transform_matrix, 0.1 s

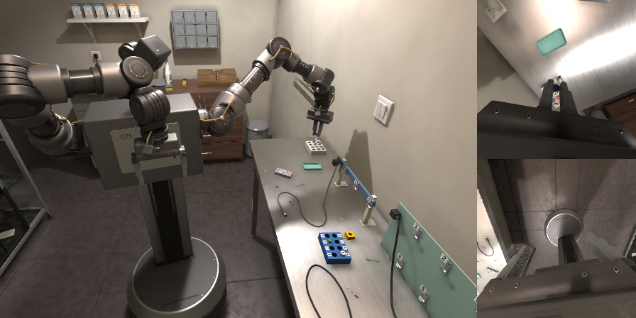R 315 33 307, 0 0 -100, 0 -100 0, 110. L -32 778 157, 0 0 -100, -83 -56 0, 13. Base. Camera 955 54 757, -80 26 -55, 30 95 1
right matrix: 1.000 -0.001 0.000 0.315 -0.001 -1.000 0.001 0.033 0.000 -0.001 -1.000 0.307; gripper: 0.110
left matrix: 0.560 -0.829 0.001 -0.032 -0.829 -0.560 0.000 0.778 0.000 -0.001 -1.000 0.157; gripper: 0.013
base: 0.000 0.000 0.000

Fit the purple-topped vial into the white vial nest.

right matrix: 1.000 -0.001 0.000 0.315 -0.001 -1.000 0.000 0.033 0.000 0.000 -1.000 0.307
left matrix: 0.545 -0.838 0.001 -0.072 -0.838 -0.545 0.000 0.808 0.001 -0.001 -1.000 0.137; gripper: 0.000
